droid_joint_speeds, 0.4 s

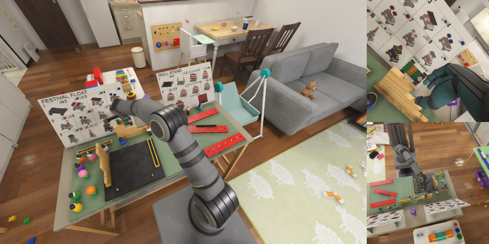R joints -12 46 15 72 -43 35 50, 631 197 144, 0 0 -100, 100 -2 0, 30, tips 13 18 105, 18 60 106, 3 61 106. Torso joints 508. Base. Camera 12 126 728, 60 -28 -74, -42 -91 0

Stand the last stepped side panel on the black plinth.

[-0.08, 0.08, -0.08, 0.03, -0.06, -0.10, 0.11, 0.63, 0.000, 0.000, 0.000, 0.000, 0.000, 0.000, 0.000, 0.000, 0.000, 0.000, 0.000, 0.000, 0.000]
